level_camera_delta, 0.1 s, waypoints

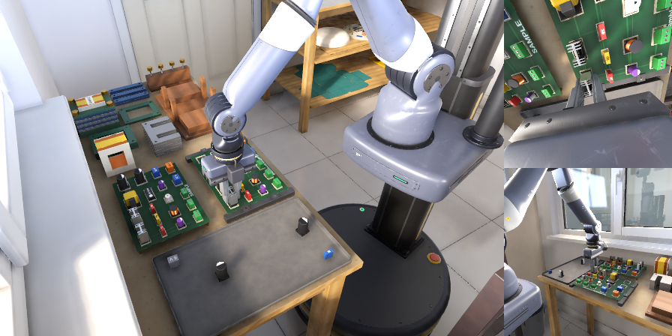R -61 611 600, 0 100 0, 87 0 49, 17. Base. Camera 655, -1 66 75, 100 2 0

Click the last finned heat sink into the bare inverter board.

R500517500500499500483 B500501500
